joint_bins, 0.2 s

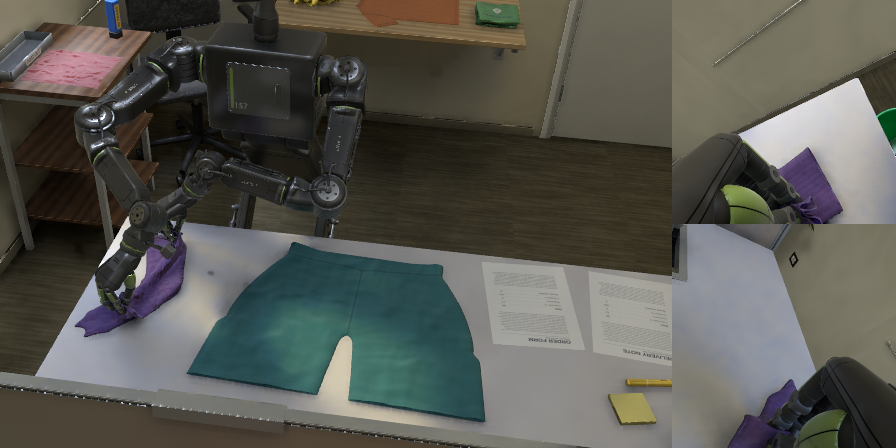R joints 80 25 -101 73 -133 73 -83, 622 -187 783, 0 0 -100, 82 -58 0, 0, tips 14 38 125, 21 50 126, 4 49 125, -12 47 121, -27 49 109. L joints 54 4 -83 103 39 -67 26, 328 -169 784, 1 1 -100, -37 93 1, 0, tips 15 -40 125, 22 -52 126, 3 -49 125, -13 -47 121, -28 -49 109. Torso joints 368. Base. Camera 1849 489 2027, -79 -13 -60, -19 98 4

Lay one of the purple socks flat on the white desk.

123 132 132 129 123 126 126 0 128 128 128 128 128 128 128 128 128 128 128 128 128 128 128 126 122 126 120 125 131 127 1 128 128 128 128 128 128 128 128 128 128 128 128 128 128 128 128 128 128 128
